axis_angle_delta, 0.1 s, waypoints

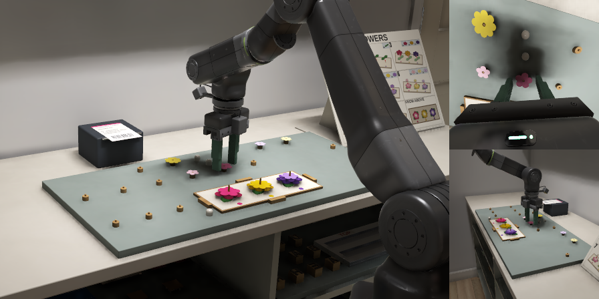R 504 -429 39, 0 0 -100, -35 -94 0, 49. Base. Camera 119 992 597, 25 -91 -34, -96 -28 5

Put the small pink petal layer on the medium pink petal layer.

position: 0.0 0.0 -0.1; rotation: -0.22 -0.38 -0.90 0.7; gripper: 3.2
base: 0.0 0.0 0.0
